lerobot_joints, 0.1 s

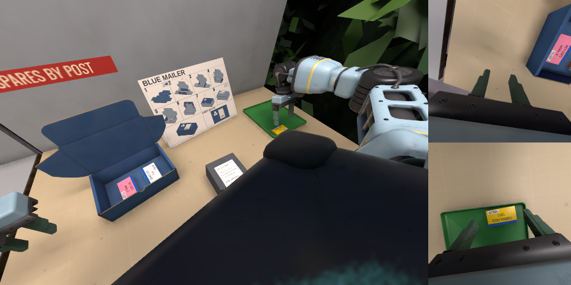R joints 118 80 -110 69 -86 99 -5, 351 -654 77, -37 4 -93, 11 99 0, 94. L joints 127 47 -108 113 -83 81 -116, 450 218 132, -1 1 -100, 0 -100 -1, 40. Torso joints 448. Base. Head -40 48. Camera 150 -51 510, 51 -43 -74, -64 -77 0
{"right_j1.pos": 117.8, "right_j2.pos": 79.7, "right_j3.pos": -109.8, "right_j4.pos": 69.2, "right_j5.pos": -85.7, "right_j6.pos": 99.2, "right_j7.pos": -5.2, "right_grip.pos": 85, "left_j1.pos": 126.6, "left_j2.pos": 47.0, "left_j3.pos": -107.6, "left_j4.pos": 113.0, "left_j5.pos": -82.6, "left_j6.pos": 80.8, "left_j7.pos": -116.2, "left_grip.pos": 36, "t1.pos": 447.8, "forward.pos": 0.0, "left.pos": 0.0, "turn_left.pos": 0.0, "pan.pos": -40.0, "tilt.pos": 48.0}

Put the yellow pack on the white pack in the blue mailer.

{"right_j1.pos": 117.1, "right_j2.pos": 79.7, "right_j3.pos": -109.9, "right_j4.pos": 68.9, "right_j5.pos": -85.8, "right_j6.pos": 97.9, "right_j7.pos": -5.3, "right_grip.pos": 85, "left_j1.pos": 126.6, "left_j2.pos": 47.0, "left_j3.pos": -107.6, "left_j4.pos": 113.1, "left_j5.pos": -82.6, "left_j6.pos": 80.8, "left_j7.pos": -116.2, "left_grip.pos": 36, "t1.pos": 447.8, "forward.pos": 0.0, "left.pos": 0.2, "turn_left.pos": 0.0, "pan.pos": -39.9, "tilt.pos": 48.0}
